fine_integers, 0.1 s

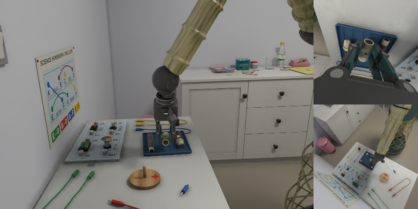R 751 -245 64, -9 -26 -96, 92 -38 2, 28. Camera 1090 574 465, -34 -89 -30, -93 36 -3
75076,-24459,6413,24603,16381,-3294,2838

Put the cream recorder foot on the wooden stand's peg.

75539,-23844,8795,25333,15194,-1869,0
